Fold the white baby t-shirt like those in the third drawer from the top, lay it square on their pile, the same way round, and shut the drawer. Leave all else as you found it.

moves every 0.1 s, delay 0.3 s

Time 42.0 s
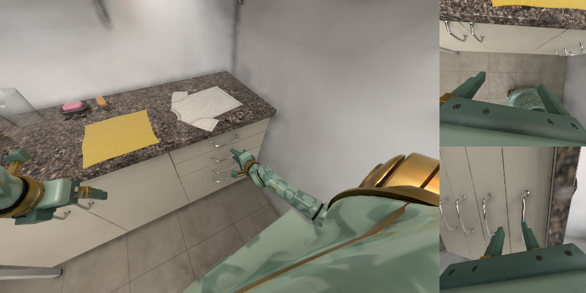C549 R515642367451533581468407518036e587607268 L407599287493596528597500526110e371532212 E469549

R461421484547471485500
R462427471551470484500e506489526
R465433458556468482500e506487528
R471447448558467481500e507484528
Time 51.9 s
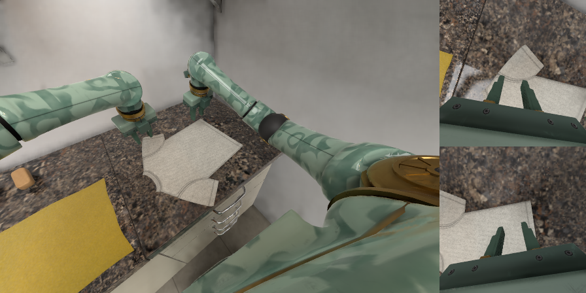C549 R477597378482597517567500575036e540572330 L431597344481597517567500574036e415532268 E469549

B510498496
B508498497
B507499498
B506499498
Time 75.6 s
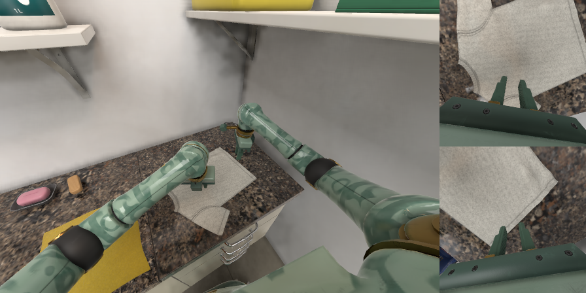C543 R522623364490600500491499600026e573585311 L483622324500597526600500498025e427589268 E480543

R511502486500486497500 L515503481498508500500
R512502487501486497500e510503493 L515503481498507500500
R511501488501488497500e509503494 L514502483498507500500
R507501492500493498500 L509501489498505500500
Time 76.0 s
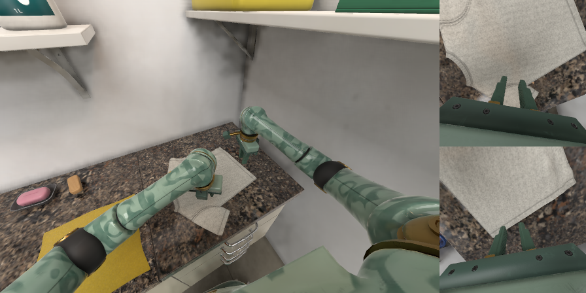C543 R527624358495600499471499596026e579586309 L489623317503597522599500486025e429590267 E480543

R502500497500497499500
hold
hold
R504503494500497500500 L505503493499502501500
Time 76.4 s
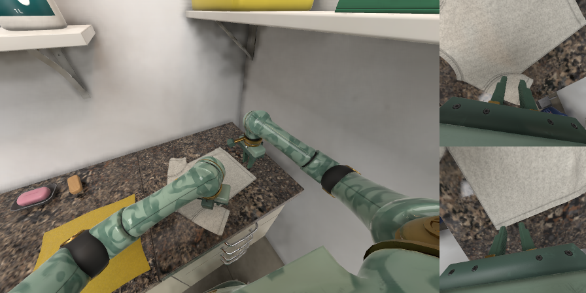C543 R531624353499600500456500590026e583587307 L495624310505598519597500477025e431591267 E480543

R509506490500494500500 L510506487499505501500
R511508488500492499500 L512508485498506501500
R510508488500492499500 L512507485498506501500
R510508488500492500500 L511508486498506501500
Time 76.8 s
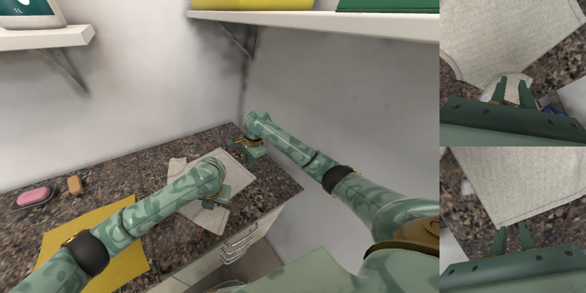C543 R532625352500600500453500588026e584587306 L496625309505598518597500476025e431591267 E480543

R510507489500493500500 L511507486498505500500
R506505492 L507504491499503500500
L503501497
L500500500
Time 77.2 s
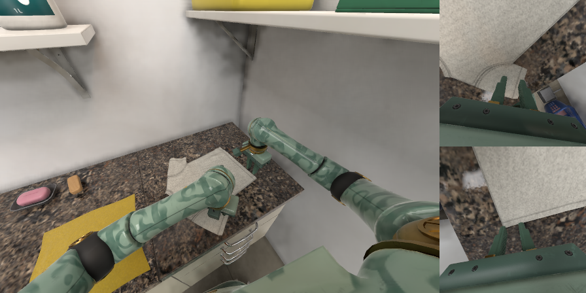C543 R536628347500600500443500582026e589589302 L501628303505599515594501467025e434593266 E480543

R500499500
R500501500 L499501499
R500509499500499500500 L499509498498499500500
R498516498499499501500e493513492 L498516497496497501500
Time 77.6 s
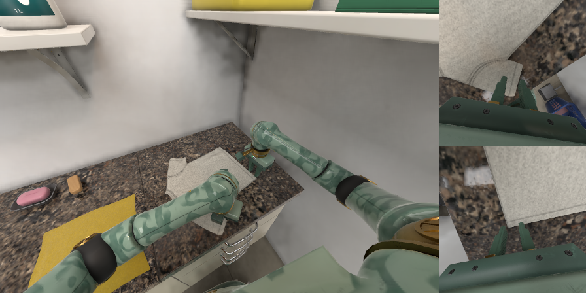C543 R537630346501600500440500580026e590589300 L503629301505599514593500465025e435594266 E480543

R499517499 L498517498
R499513500 L499513499
R500507499 L500507499
R500502499
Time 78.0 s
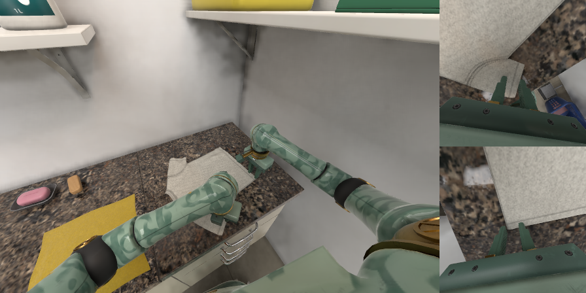C543 R537633345500600499440500580026e589592298 L502633300504599512594500466025e435595265 E480543

hold
hold
hold
L500500500
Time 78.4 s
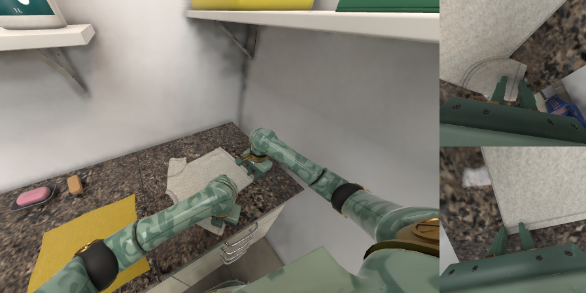C543 R537637345500600499440500580026e588594297 L502637300504599511594500467025e436596263 E480543

R500500500 L500501500
R500502500 L500502500
R500503499 L500502500
R500503499 L500503499
R500503499 L500503499
hold
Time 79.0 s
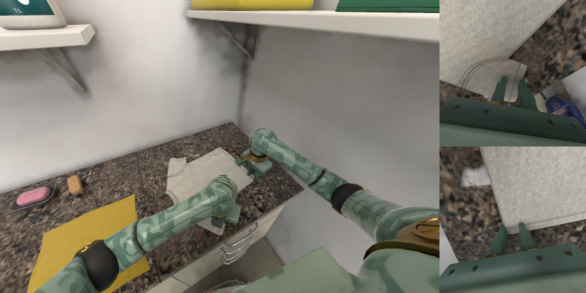C543 R537637346500600499440500580026e588594297 L502637300504599511594500467025e436596263 E480543

R500503499
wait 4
R500503500500500500493 L499502500500500500493
R499503501 L498502500
R498502502499500499493 L496502501500500500493
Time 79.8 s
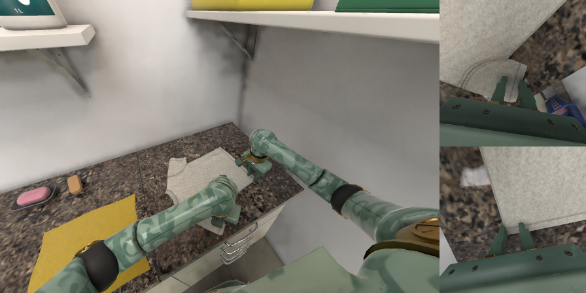C543 R537638346499600500440500580026e588595296 L502637300504599511594500467025e436596263 E480543

R497502503499500499493 L495502502
R496503504499499500494 L494503502500500500495
R497503503500499500495
R499502501500500500497 L497502500500500501497
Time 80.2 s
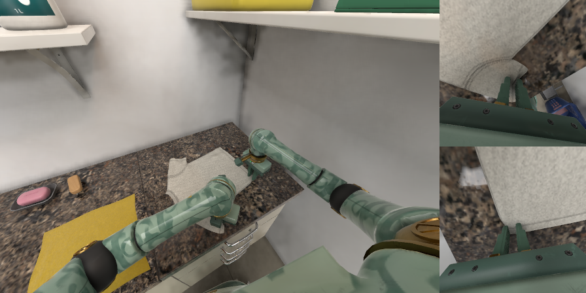C543 R536638346500600500440500580012e587595297 L501637301504599511594500467013e435596263 E480543

R500502500500500500497
L499503500
hold
hold
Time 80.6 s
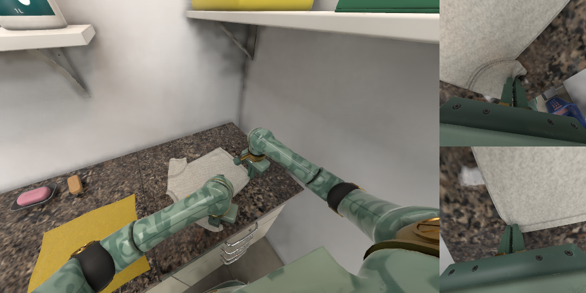C543 R536638347500600500439500580002e586595298 L500637301504599512594500467004e434596263 E480543

R500503500
L499502500
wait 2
R500500500498501499500 L499495501498504499500
R499497501496501498500 L498487502498508498500
R499495502496501497500 L497483504498510498500
R498494502497501497500 L495483505498511498500
R498493502497500497500 L494483507498512498500
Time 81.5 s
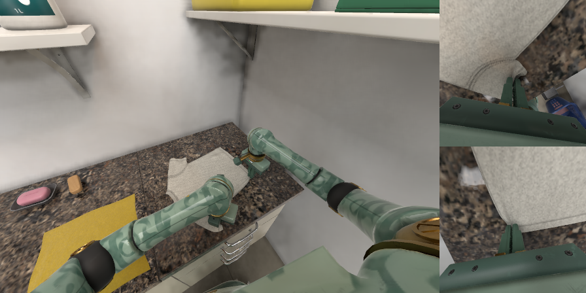C543 R536637347500600499440501580002e586594298 L500637301505599511594499465004e433596263 E480543

R498494502496500497500 L493484509498511498500
R497495503497500498500 L492486511498511498500
R496495504497500498500 L491487512498511497500
R496495504496500497500 L489488513498511497500
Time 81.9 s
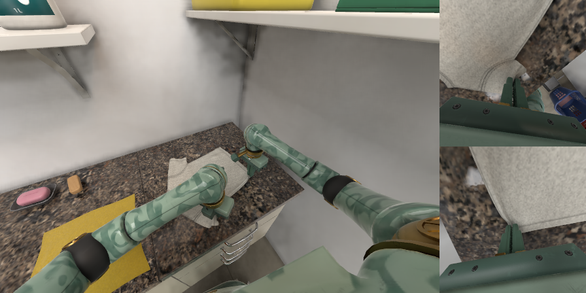C543 R535635348505600494441508580002e583592302 L498629303509599507587495450004e431592266 E480543

R496496504496500497500 L488489514499511497500
R496497505497500497500 L487491516499511497500e498496502
R496497505497500498500 L487493517499511497500
R495497505497500498500e491490511 L487495517499511497500
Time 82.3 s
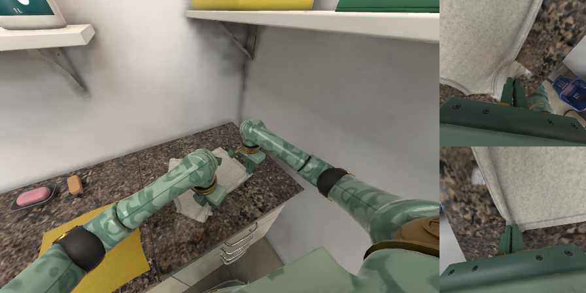C543 R534633350508599488441514580002e580589307 L494624308514599502577490437004e428589269 E480543

R495498505497499497500e491489511 L486497517499510498500
R495498506497500497500 L486499517499511497500
R495499506497500497500 L486500518499511497500
R496500505497500497500 L486502517500511497500
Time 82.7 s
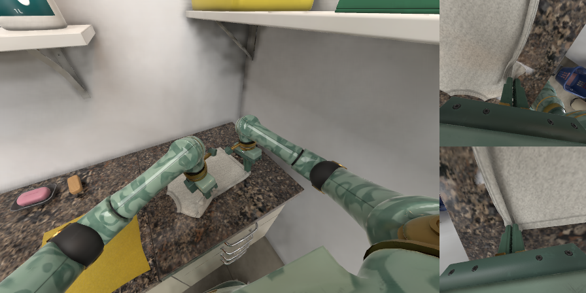C543 R532632352512598483442520579002e575585311 L488621316518598498566486426004e427587270 E480543

R496500504497500498500e489493507 L488503515500510497500
R498500503498500499500e494494505 L493503509500506498500
hold
hold
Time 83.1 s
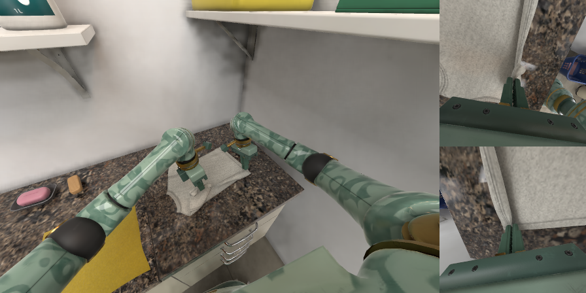C543 R530632355516596478443527577002e570582314 L482621323522597493552482416004e427585271 E480543

R500499499 L500499499500500500500
hold
hold
hold
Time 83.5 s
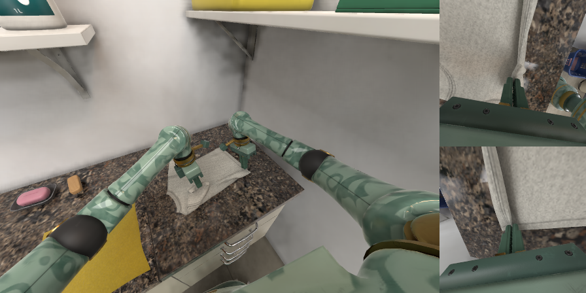C543 R529632356517596477443529577002e568581316 L481622326523597491547481414004e428584272 E480543

hold
R498500501498499498500 L495504506500506498500
R496499504497499497500 L490509512499511496500
R495500505496499496500e484490508 L489512513499513495500
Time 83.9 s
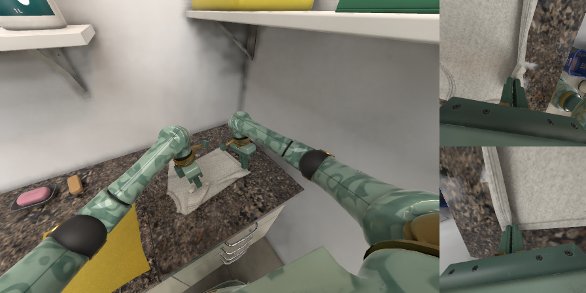C543 R529632355517596477443529577002e568581316 L481622326523597491547481414004e428584272 E480543

R495501505496500496500e483489508 L490512512500513494500
R496501505496500497500 L492513510500513494500
R497501504496500497500 L493513508499512495500
R498503503497500497500 L495513506499511496500
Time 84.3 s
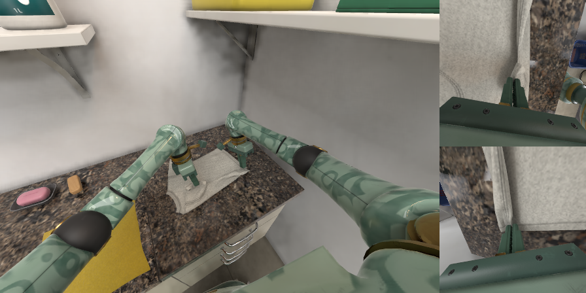C543 R528633357521594472444535575002e564578317 L477626330527595486532477408004e430583273 E480543

R498503502497500497500 L496512505500509496500
R498503501 L496511504501508497500
R498502501499500499500 L497508503502507498500
L499505501
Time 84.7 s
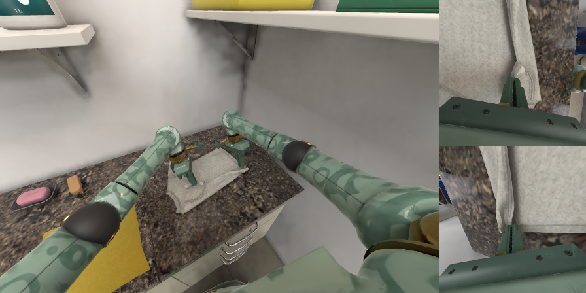C543 R527634359525591467445542573002e556576319 L474632334532593479514473405004e435580276 E480543

hold
hold
hold
R499500500500500500514 L500500501500500500512
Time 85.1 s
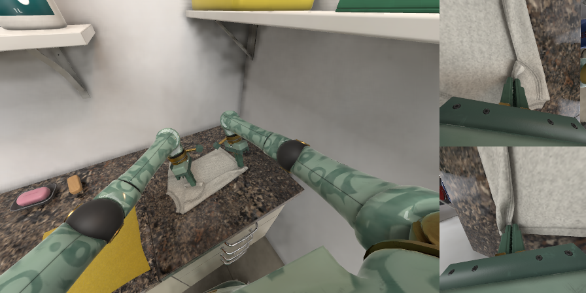C543 R526635360526590465446543572002e552575320 L473635335532592478506475403004e437578277 E480543

R498500502 L499500503
R498499503 L500499504
R498499503 L500499504
R496499504 L500499506
R495499506 L499498507
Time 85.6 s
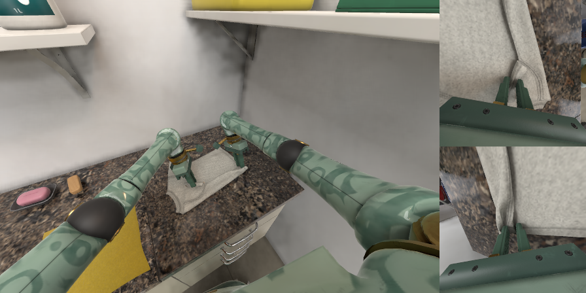C543 R526635360526590465446543572016e551575320 L473635336532592478507475403016e438577278 E480543

R494498507 L498496509
R494497507 L497497508
R493495508500499500500
R494494507
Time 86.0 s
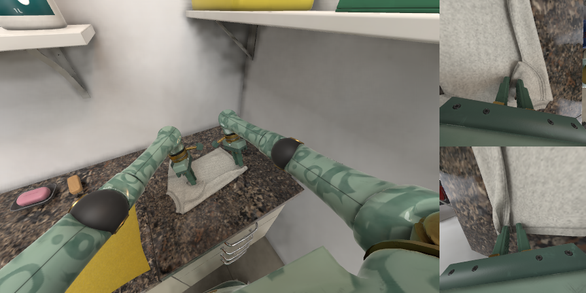C543 R524635362526590465446543572016e546573320 L473635338532592478506475403016e441572280 E480543

hold
R499498501
hold
hold
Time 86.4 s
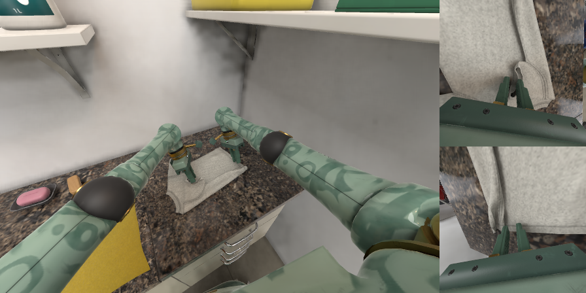C543 R521633365526590465446544572016e537567321 L472634340532592478506475403016e446565283 E480543

hold
hold
R496494505505500504510 L497492505504500503510
R493487510510501508500 L494484511509500505500e481523491
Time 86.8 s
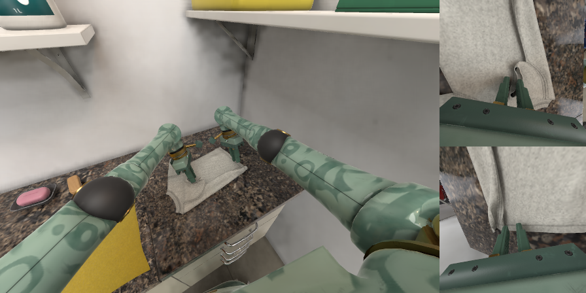C543 R521633366526590465446543572016e536567321 L472634340532592478507475403016e446566283 E480543

R493482511513501509500 L491481512511500506500
R493482510513500509500 L491481512511500506500
R492482510512500510500 L492481512511500506500
R492484510511500510500 L493482512510500506500
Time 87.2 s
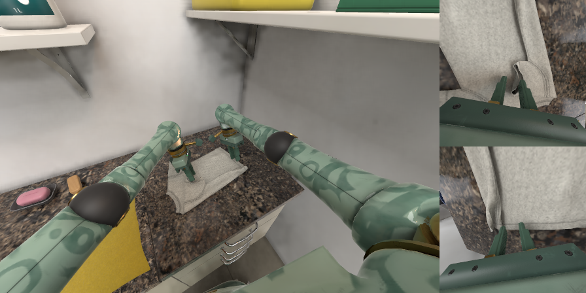C543 R520630368521594472444535575026e544569321 L471631343529594484507481402026e442570281 E480543

R496490506507501506500 L496488507506500504500
R499496502
hold
hold
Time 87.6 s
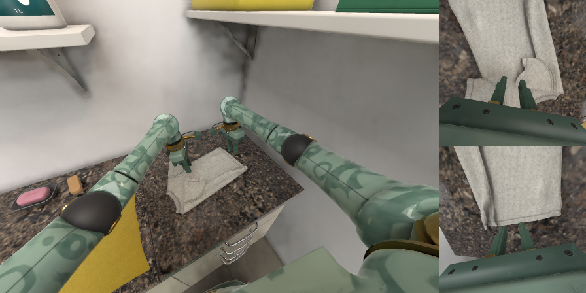C543 R516623372508599490440513579026e556572321 L468623348520598499508498400026e436574279 E480543

R499499499500499500500 L499500499
R497499498 L497500498501499500500 B501500497
R493500498500498500500 L494500496501498500500 B502501492
R489500498500497500500 L491499494500497500500 B503502487
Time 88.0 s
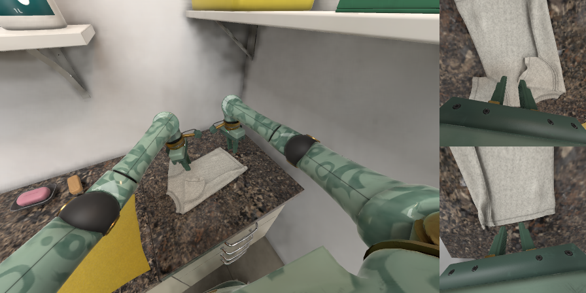C543 R516622373507599492441511580026e557572321 L467622349519598501508500400026e436574279 E480543

R486500498500497500500 L489499492499497500500 B504502484
R485499497500497500500 L488500491500497500500 B505502482
R485499497500497500500 L489500491500497500500 B505503482
R487499497500497500500 L490500492500497500500 B504503484
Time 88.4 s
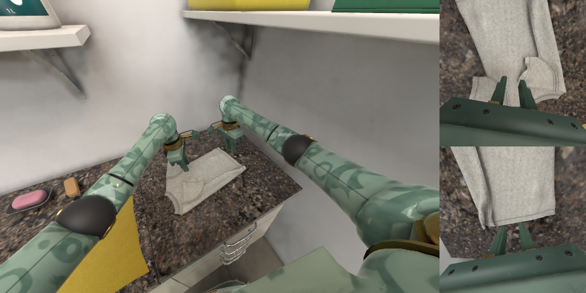C543 R513622373507599492439511578026e555572321 L465622347519598502511500401026e433576277 E480543

R490499497500497500500 L492499494500497500500 B503502488
R495499498 L496499496 B502501493
hold
hold
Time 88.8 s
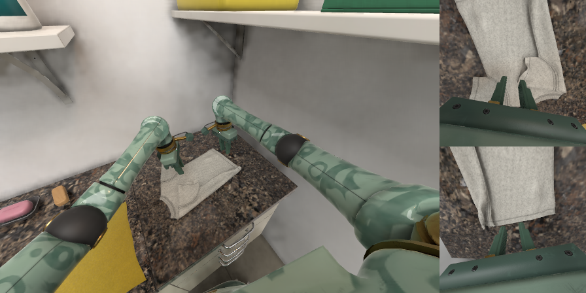C543 R507622372507599492435511575026e550571321 L460622344519598503515500401026e428580274 E480543

R500499499
hold
hold
hold
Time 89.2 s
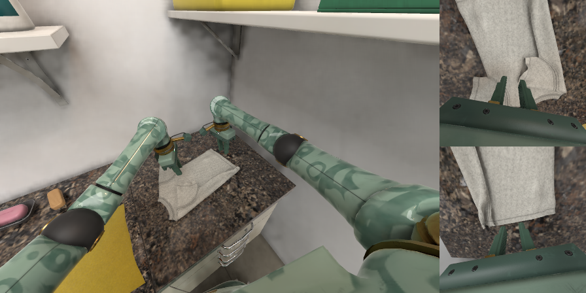C543 R506622371507599492434511574026e549571321 L459622343519598503517500401026e427581273 E480543

hold
R500498499e501502501 L500498499e499503501
Re503505503 Le498506502
Re504507504 Le496509503
R500499500e504509506 Le496510504
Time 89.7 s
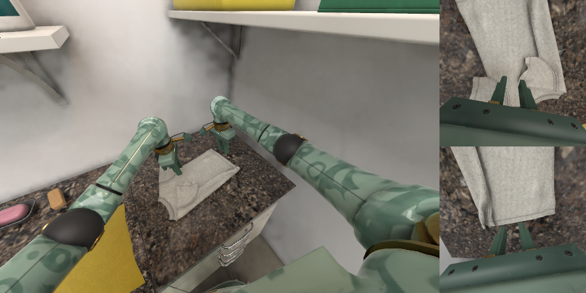C543 R506622371507599492434511574026e549571321 L459622343519598503517500401026e427581274 E480543

Re505511507 L500499500e495512506
R500498500e506511508 Le494513507
Re506511509 Le493514507
Re506511509 Le492514508
